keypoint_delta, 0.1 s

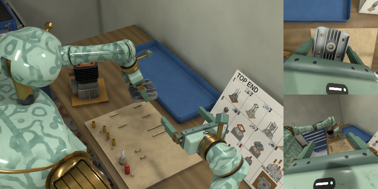R 111 720 770, -44 7 90, 90 9 43, 110. L -4 949 1171, 33 94 10, 29 0 -96, 105. Base. Camera 1109, 0 64 77, 100 1 0

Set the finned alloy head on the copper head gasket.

R500500500499500500499500499 L461466527496500509504500491 B500500500
